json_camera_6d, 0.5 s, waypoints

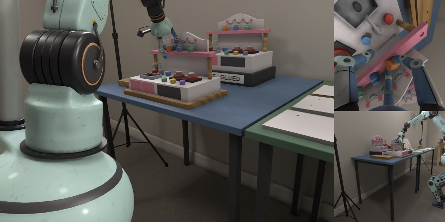R 5 -275 1133, 26 62 74, 28 -78 56, 41, tips 0 -45 147, 14 10 146, -21 8 149. Base. Camera 1060, -7 -94 -32
{"arm": {"position": [0.005, -0.275, 1.133], "rotation": [-0.924, -0.060, 0.378, 0.280, -0.780, 0.559], "gripper": 0.041, "thumb": [0.000, -0.045, 0.147], "index": [0.014, 0.010, 0.146], "middle": [-0.021, 0.008, 0.149]}, "base": [0.000, 0.000, 0.000]}

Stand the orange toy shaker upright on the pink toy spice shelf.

{"arm": {"position": [0.003, -0.287, 1.128], "rotation": [-0.924, -0.062, 0.378, 0.281, -0.780, 0.559], "gripper": 0.026, "thumb": [0.000, -0.045, 0.147], "index": [0.005, 0.008, 0.142], "middle": [-0.012, 0.007, 0.146]}, "base": [0.000, 0.000, 0.000]}
